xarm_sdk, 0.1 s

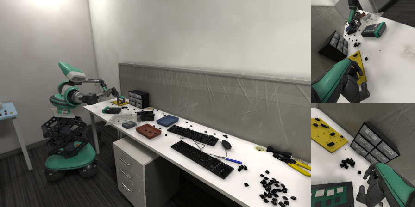R 551 -288 87, 1 1 -100, 99 14 1, 10, tips 18 29 107, 17 65 108, 7 43 74, -10 40 66, -22 39 59. L 547 136 83, 0 -1 -100, -24 97 0, 9, tips 17 -29 106, 18 -64 108, 7 -43 74, -10 -40 66, -21 -39 60. Base. Camera -204 -1925 702, 57 75 -33, 79 -61 -1
right.set_servo_cartesian([550.7, -287.6, 87.1, 179.2, -0.4, 97.9])
right.set_gripper_position(86)
right.move_thumb(17.8, 29.2, 106.5)
right.move_index(17.5, 64.8, 107.7)
right.move_middle(6.5, 43.1, 73.8)
right.move_ring(-10.0, 40.1, 65.9)
right.move_little(-21.6, 39.2, 59.0)
left.set_servo_cartesian([547.0, 136.4, 83.1, -179.7, -0.3, -166.2])
left.set_gripper_position(82)
left.move_thumb(17.3, -29.5, 106.2)
left.move_index(17.8, -64.3, 107.8)
left.move_middle(6.6, -43.2, 74.0)
left.move_ring(-9.6, -40.2, 66.3)
left.move_little(-21.4, -38.7, 59.7)
base.move(0.0, 0.0, 0.0)

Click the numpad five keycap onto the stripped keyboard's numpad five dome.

right.set_servo_cartesian([553.0, -280.1, 86.7, 179.3, -0.4, 97.9])
right.move_thumb(17.2, 28.8, 106.9)
right.move_index(17.7, 63.8, 107.8)
right.move_middle(6.5, 43.5, 73.5)
right.move_ring(-10.1, 40.0, 65.9)
right.move_little(-21.4, 39.3, 59.1)
left.set_servo_cartesian([547.1, 136.4, 83.0, -179.7, -0.3, -166.2])
left.set_gripper_position(83)
left.move_thumb(17.3, -29.4, 106.2)
left.move_index(17.0, -64.3, 107.5)
left.move_middle(6.5, -43.4, 74.0)
left.move_ring(-9.6, -40.2, 66.4)
left.move_little(-21.0, -38.6, 59.5)
